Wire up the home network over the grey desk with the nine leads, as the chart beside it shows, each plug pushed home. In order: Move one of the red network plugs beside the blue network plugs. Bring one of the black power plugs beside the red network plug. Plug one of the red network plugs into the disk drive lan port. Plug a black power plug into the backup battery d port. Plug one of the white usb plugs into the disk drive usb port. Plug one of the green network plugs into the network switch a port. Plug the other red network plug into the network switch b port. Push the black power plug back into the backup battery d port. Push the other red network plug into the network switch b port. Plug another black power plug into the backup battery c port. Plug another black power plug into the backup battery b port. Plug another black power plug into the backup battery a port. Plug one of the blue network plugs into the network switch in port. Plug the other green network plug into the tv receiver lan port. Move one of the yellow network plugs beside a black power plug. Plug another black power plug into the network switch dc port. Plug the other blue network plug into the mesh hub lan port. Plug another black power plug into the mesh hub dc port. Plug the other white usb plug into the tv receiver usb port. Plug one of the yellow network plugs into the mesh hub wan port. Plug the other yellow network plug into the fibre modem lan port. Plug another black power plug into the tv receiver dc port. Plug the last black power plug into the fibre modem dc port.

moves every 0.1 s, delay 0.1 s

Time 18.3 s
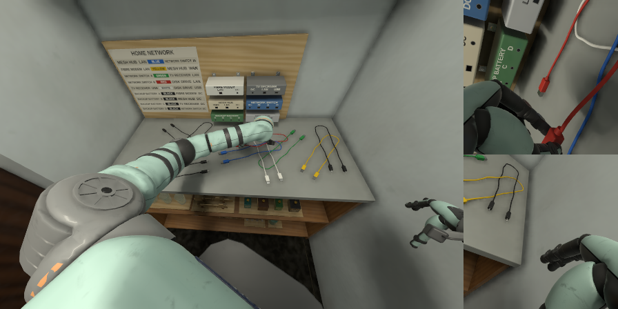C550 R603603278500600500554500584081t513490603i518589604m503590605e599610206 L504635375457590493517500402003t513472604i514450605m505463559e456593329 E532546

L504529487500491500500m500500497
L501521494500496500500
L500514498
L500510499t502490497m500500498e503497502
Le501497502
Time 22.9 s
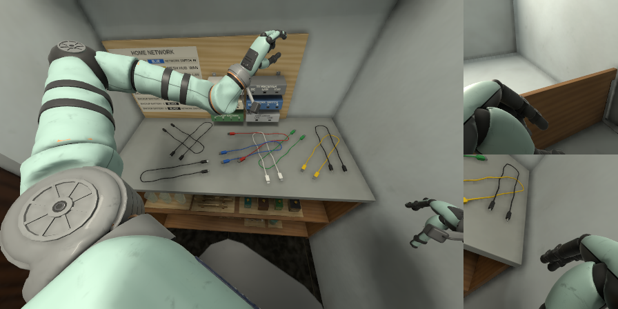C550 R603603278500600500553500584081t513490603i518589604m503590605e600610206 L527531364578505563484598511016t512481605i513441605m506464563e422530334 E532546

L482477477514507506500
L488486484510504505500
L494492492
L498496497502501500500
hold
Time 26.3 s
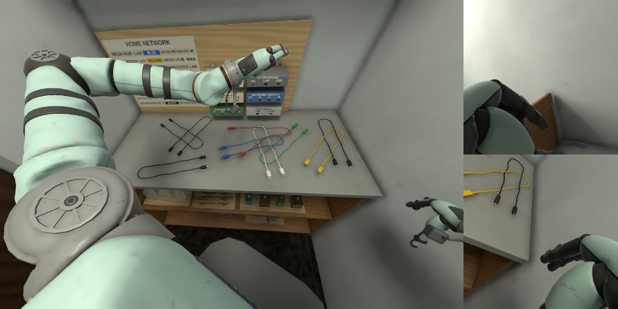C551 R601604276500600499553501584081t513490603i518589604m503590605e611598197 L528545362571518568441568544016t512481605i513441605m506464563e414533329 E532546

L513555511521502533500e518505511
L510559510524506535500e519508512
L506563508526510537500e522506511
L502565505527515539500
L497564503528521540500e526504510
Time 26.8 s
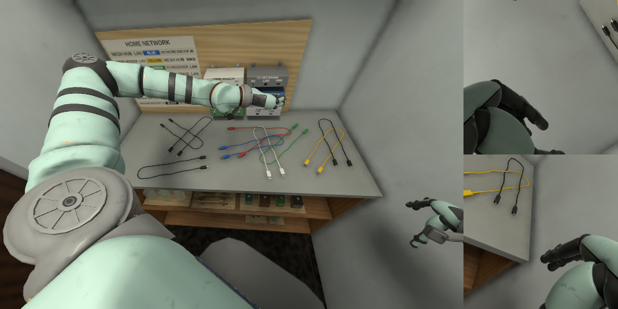C551 R601604276500600499554501584081t513490603i518589604m503590605e611598196 L534578369562528573424497565016t512481605i513441605m506464563e424536335 E532546

L492564502527526540500e528501509
L487560499524531540500e530501508
L482556498522536540500e531502507
L476551497518540539500e533503506
L471545496513543537500e534504505
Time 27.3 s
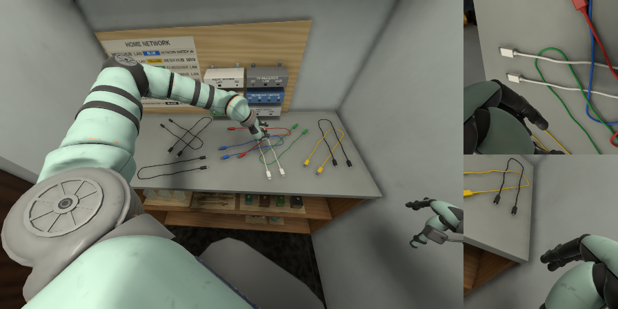C551 R601604276500600499554501584081t513490603i518589604m503590605e610598196 L528615369572545553496426568016t512481605i513441605m506464563e439539339 E532546

L468536496508544536500e534502503
L466528496503544535500e535504502
L466519495497543534500
L474511489489538534500
L487501487485529533500
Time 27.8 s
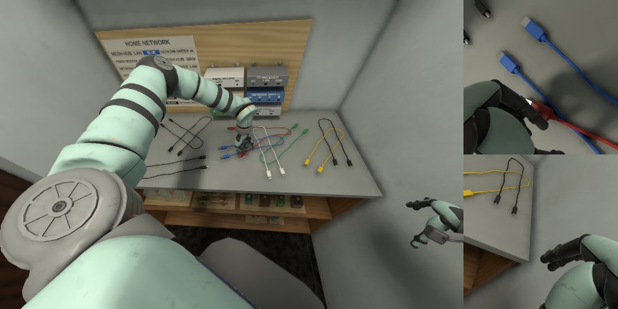C551 R601604276500600499554501584081t513490603i518589604m503590605e611598196 L509636365552585502583449521016t512481605i513441605m506464563e456540341 E532546

L495494491485517529500
L501490493486509524500e545522488
L508488490486504519500e537527487
L515486485486500514500e534525485
L520486481486498509500e531524484
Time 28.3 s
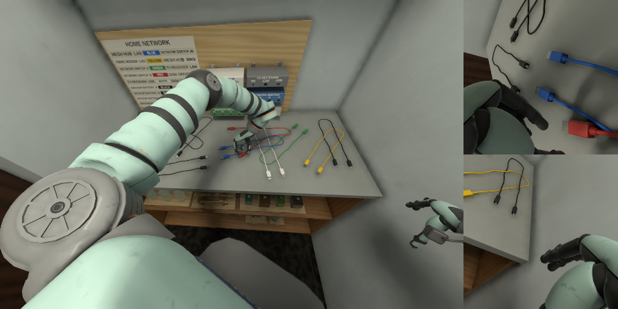C551 R601604276500600499554501584081t513490603i518589604m503590605e610598196 L504634360501593464600498499016t512481605i513441605m506464563e481549335 E532546

L524487478487496505500e528522483
L526489476489495502500e524519484
L527490476490495500500e521519484
L527492477491494498500e518519483
L525493479493494496500e514514486
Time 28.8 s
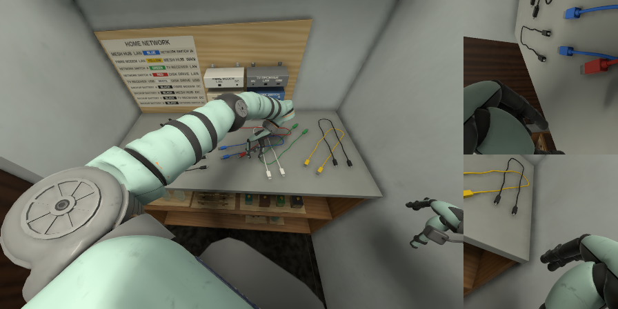C551 R601604276500600499553501584081t513490603i518589604m503590605e611598196 L517627348497582443600507505016t512481605i513441605m506464563e495559327 E532546

L522494481494496495500e511510489
L517495484495497496500
L512496488497497497500
L508497492498498498500
L503498495499499499500
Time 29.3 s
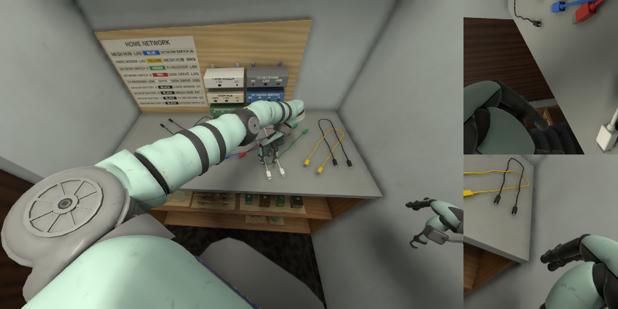C551 R601604276500600499553501584081t513490603i518589604m503590605e610598196 L529625339508576436599501512016t512481605i513441605m506464563e501564321 E532546

hold
hold
hold
R500499499500499500500
R498499504500496498500
R494499511501492496500
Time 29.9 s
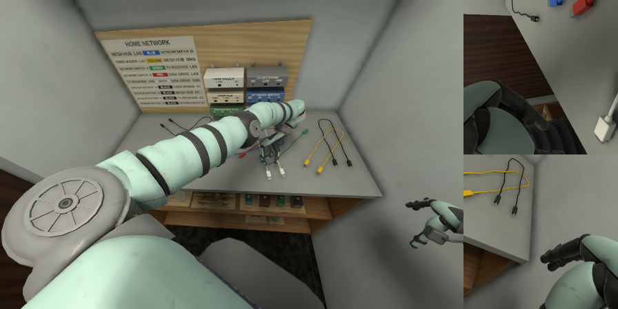C551 R601604276500600499553501585081t513490603i518589604m503590605e610598196 L530625339509575435599500513016t512481605i513441605m506464563e501565320 E532546

R489499520502485494500
R484498527503480492500
R480497530503478492500
R479497532504477492500
R480497532506476491500
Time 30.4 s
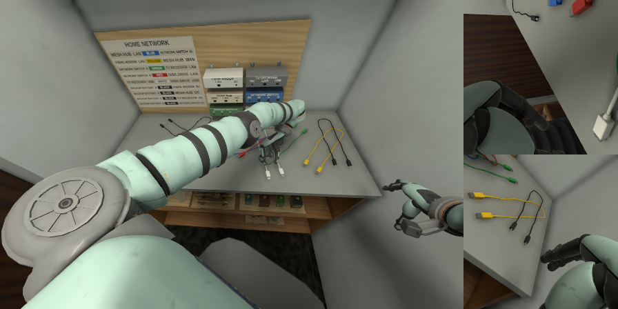C551 R595604288511599504525493596081t513490603i518589604m503590605e607601206 L529625339509575435599500513016t512481605i513441605m506464563e501565320 E532546

R481498532507475492500
R482498532508474493500e492505516
R482498532508474493500
R482498531508475494500
R481498531509475495500
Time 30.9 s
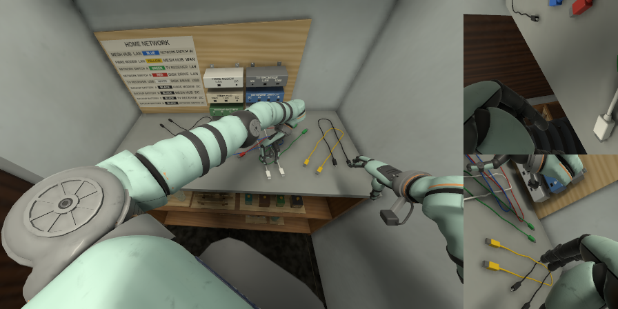C551 R585603307520595523476482595081t513490603i518589604m503590605e604602216 L529625339509575435599500513016t512481605i513441605m506464563e501565321 E532546

R482498531510474496500
R483498531510474497500
R484498529509476498500e494497521
R486498526509479498500
R489498520507484499500
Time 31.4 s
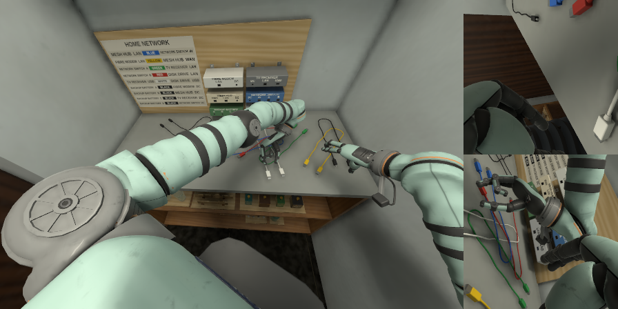C551 R576603325510588546434471569081t513490603i518589604m503590605e602600226 L529625339509575435599500513016t512481605i513441605m506464563e501564321 E532546

R493498512504489500500
R496498505502494500500
hold
hold
hold
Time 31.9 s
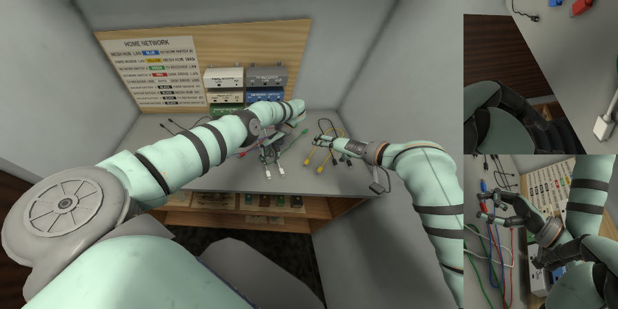C551 R572603332502585553422468554081t513490603i518589604m503590605e601599231 L529625339509575435599500513016t512481605i513441605m506464563e501564321 E532546

hold
hold
R499498499
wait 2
R499498499
B501500505
B503500514
B504500523
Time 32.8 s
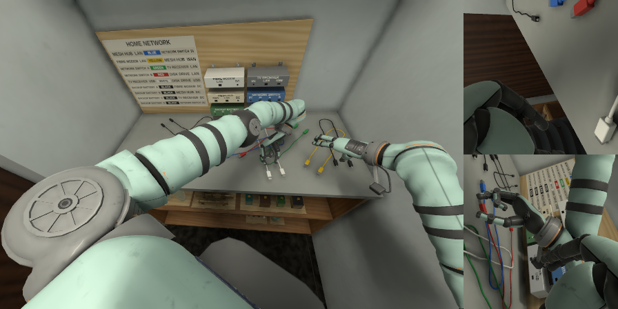C551 R572602332502585553422468554081t513490603i518589604m503590605e601599231 L529624339509575435599500513016t512481605i513441605m506464563e501564321 E532546

B506500532
B508500541
B509500549
B510500557
R498498499 B512501563
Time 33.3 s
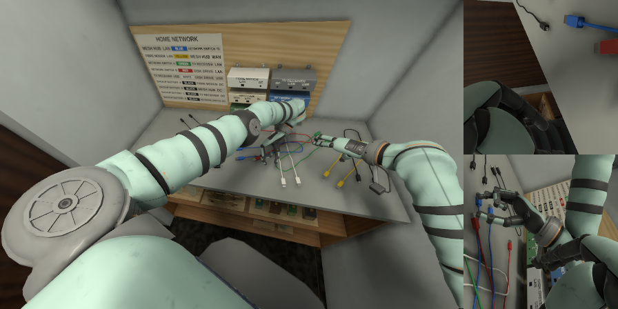C551 R572603332502585553422468554081t513490603i518589604m503590605e601599228 L529625339509575435599500513016t512481605i513441605m506464563e502564320 E532546

B513501568
L497498498 B513500573
B514500576
B515501578
B515501579
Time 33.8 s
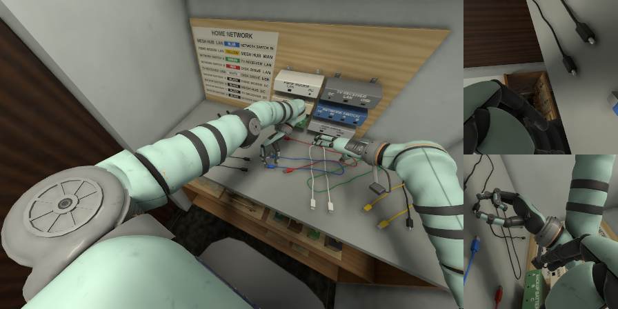C551 R572602332502585553422468554081t513490603i518589604m503590605e600599227 L529624339509575435599500513016t512481605i513441605m506464563e503564320 E532546

B514501577
B514501576
B514501573
B513500569
B512500564
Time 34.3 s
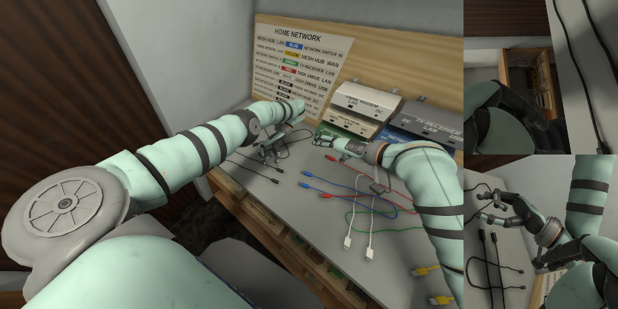C551 R572602332502585553422468554081t513490603i518589604m503590605e601599227 L529624339509575435599500513016t512481605i513441605m506464563e503564320 E532546

B511500558
B509500550
B508501542
B506501534
B504500525
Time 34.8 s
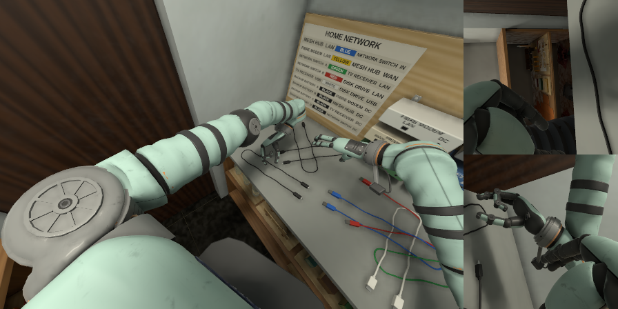C551 R572602332502585553422468554081t513490603i518589604m503590605e601599229 L529624339509575435599500513016t512481605i513441605m506464563e502564320 E532546

B503500515
B501500506
hold
hold
hold
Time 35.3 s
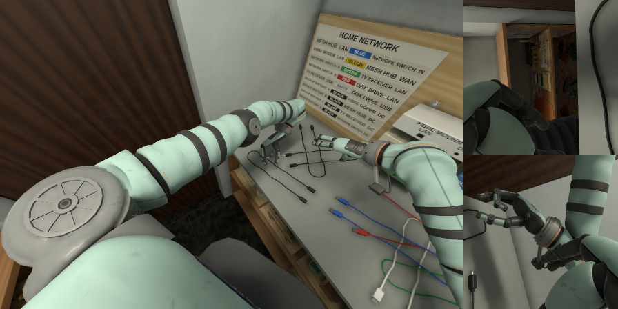C551 R572602332502585553422468554081t513490603i518589604m503590605e601599231 L529624339509575435599500513016t512481605i513441605m506464563e500564321 E532546

hold
hold
E493501
E471503
E439505
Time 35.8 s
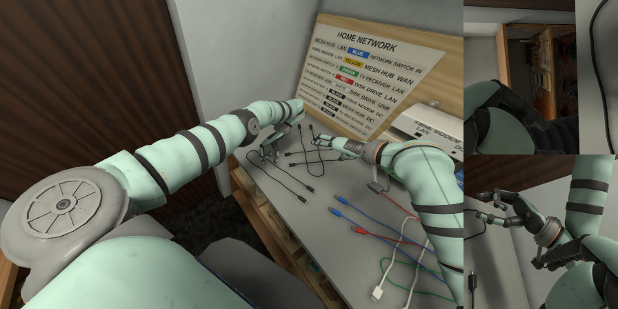C552 R571602333501585553421468553081t513490603i518589604m503590605e601599233 L528624339510575435599500515016t512481605i513441605m506464563e499564321 E531546

E406507
E381509
E368510
E370510
E386509
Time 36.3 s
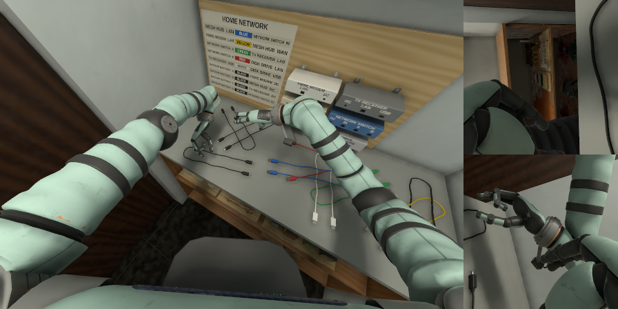C555 R505601356472585545405468503081t513490603i518589604m503590605e584598287 L465623338543575450576500566016t512481605i513441605m506464563e451563307 E499549

E415507
E450504
hold
hold
hold
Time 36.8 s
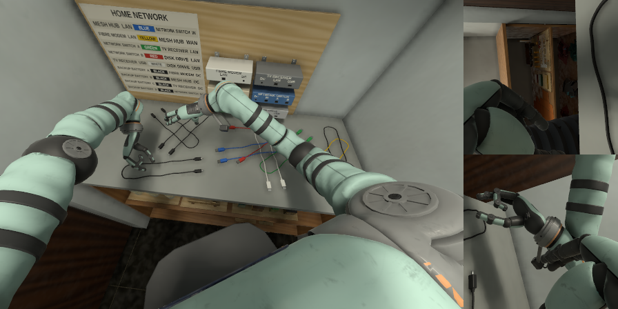C556 R460601350458585532411468468081t513490603i518589604m503590605e559597314 L429623319558575469547500588016t512481605i513441605m506464563e427563285 E478550

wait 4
Ri499500500m500493500
Ri497500500m500474495
Ri496500500m501455478
Ri496500500m502457461
Rm500475465
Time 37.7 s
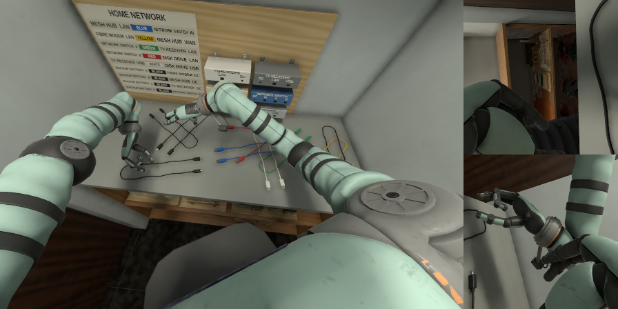C556 R460601350458585532411468468073t513490603i515589604m505561599e558597315 L429623319558575469547500589016t512481605i513441605m506464563e427563285 E478550

Rm501493480
Rm501498494
Rm500499497
R502499498500501500500t500503501i500497501
R507499497501506500500t500508501i500491501
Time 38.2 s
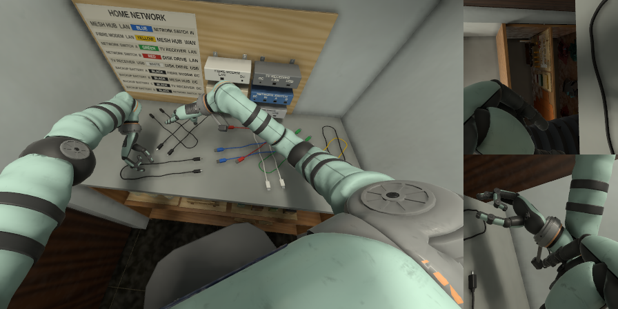C556 R460601350458585532411468468060t513489603i513588604m505536564e558597315 L429623319558575469547500589016t512481605i513441605m506464563e427563285 E478550

R514500495502512499500t500511501i500488501
R523502493502518498500t500512501i500490500
R531504492502524497500t500511500
R537504491503527497500t500511500i500494499e515522473
R541505490503529497500t500510500i500491500
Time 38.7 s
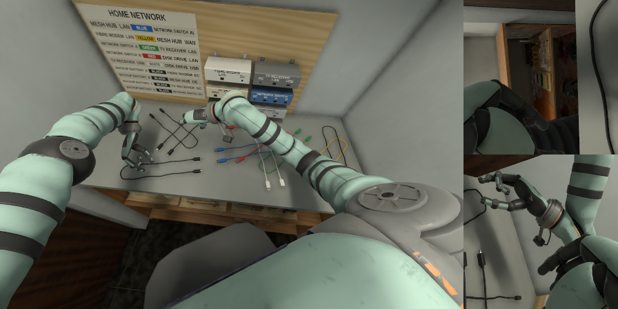C556 R470603348471585545405471493039t513504605i513573606m505536562e566603308 L429623319558575469547500589016t512481605i513441605m506464563e427563285 E478550

R542505490502530497500t500510500i500490500
R542504491502530496500t500509500
R542505492502530495500t500503500i500494500
R541506492501529495500t500503500
R541505491501529495500t500505499i500492499
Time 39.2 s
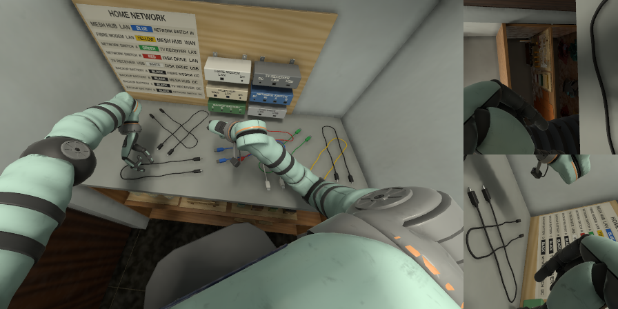C556 R494606344504583555414475544020t513517605i513562606m505536562e570615291 L429623319558575469547500589016t512481605i513441605m506464563e427563285 E478550

R542505491500530495500t501520495i502480494m500500498
R542506492499530495500t500501500i500500499m500501500
R542506493499530494500i499506501
R542506493499530494500
R542506493499530495500
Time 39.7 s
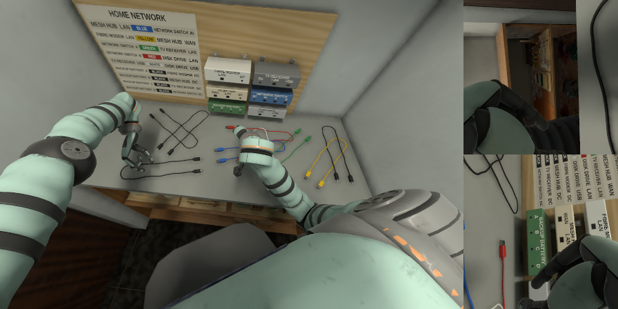C556 R519610340539582542449481584010t513523604i513555604m505537562e564623274 L429623319558575469547500589016t512481605i513441605m506464563e427563285 E478550

R543505493498530495500
R543505493497530495500i500501500e484503489
R542506494497530496500e486502493
R543506494497530496500e485501495
R544506494497530496500e485500499
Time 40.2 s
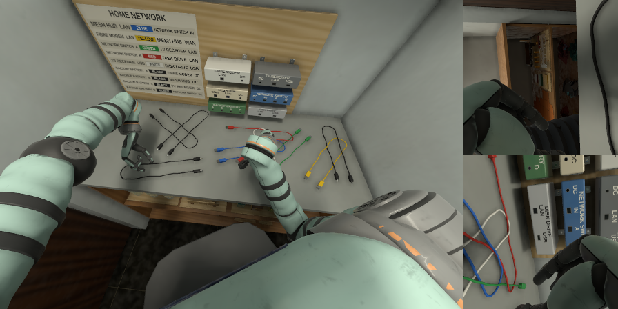C556 R544613335560580510501486599016t513520605i513559605m505537562e557625265 L429623319558575469547500589016t512481605i513441605m506464563e427563285 E478550

R544505494496529497500e486500503
R544505494496529498500
R544506494496529498500
R545506495496530498500
R546505495496530498500
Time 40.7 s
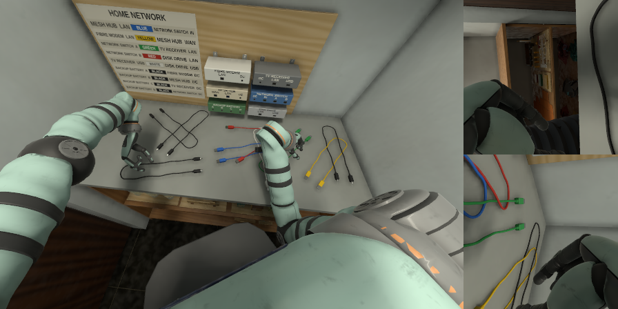C556 R569617331557576470554492584016t513519605i513559605m505537562e549625266 L429623319558575469547500589016t512481605i513441605m506464563e427562285 E478550

R546505494495529499500
R546506494496529500500e503493527
R546506494496529500500
R546506493496528501500
R544508493497528502500
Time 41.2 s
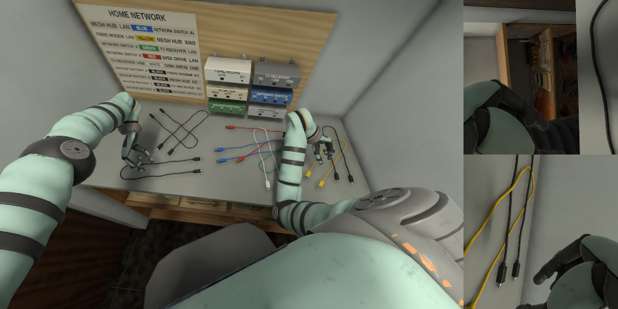C556 R594620327531572438591496540016t513519605i513559605m505537562e549622280 L429623319558575469546500589016t512481605i513441605m506464563e427563285 E478550

R540512494497528502500
R534518495497526501500
R525523496498521501500
R512523498499511501500
R503519499
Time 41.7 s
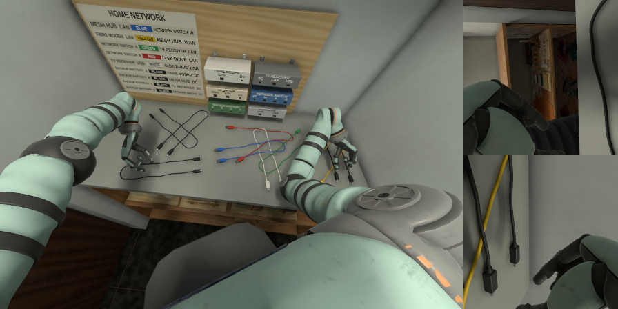C556 R614629323493568427600499490016t513519605i513559605m505537562e555614296 L429623319558575469546500589016t512481605i513441605m506464563e427563285 E478550

R499510499
hold
hold
hold
hold
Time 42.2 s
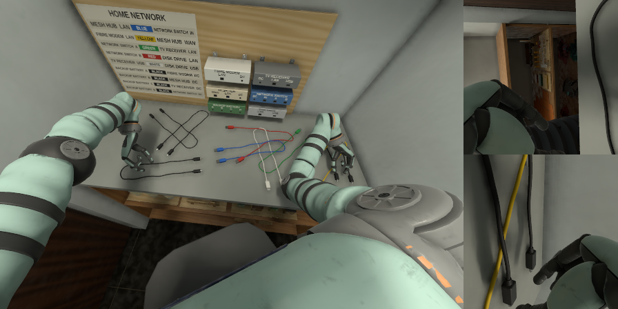C556 R614635323491568427599500488016t513519605i513559605m505537562e555614296 L429623319558575469547500589016t512481605i513441605m506464563e427563285 E478550

hold
R499498499
hold
R499498499
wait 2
R510497494500505501500
R521497490498511501500
R531497486497516501500
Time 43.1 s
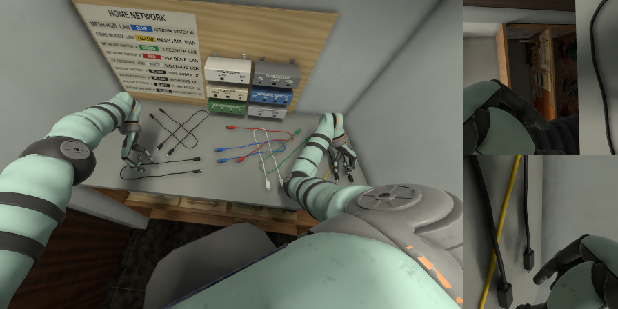C556 R617634322487567427598501482016t513519605i513559605m505537562e557613297 L429623319558575469547500589016t512481605i513441605m506464563e427563285 E478550

R536497484497518501500
R530497486498514501500
R521497490499510500500
R510497494
R502497497500501500500
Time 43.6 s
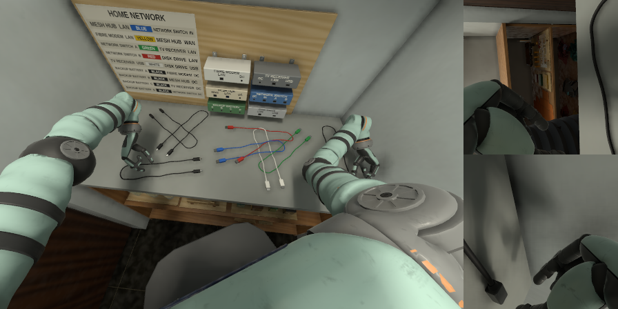C556 R631634316467563430590501457016t513519605i513559605m505537562e571605305 L429623319558575469547500589016t512481605i513441605m506464563e426563285 E478550

hold
hold
R497498500501496499500
R495497501502491498500
R493497502503487498500
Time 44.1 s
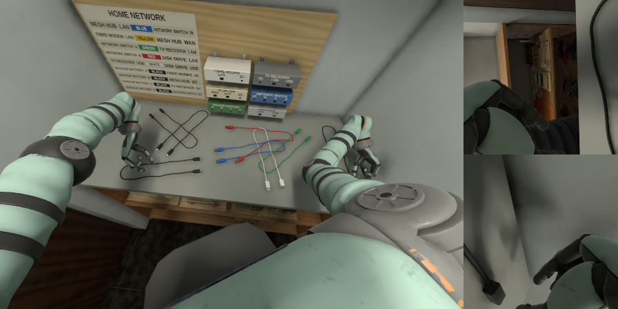C556 R631634316470564429592500461016t513519605i513559605m505537562e571606304 L429623319558575469547500589016t512481605i513441605m506464563e426563285 E478550

R491496503503485499500
R492496502503487499500
R495498501502491499500
hold
R499499499500499500500
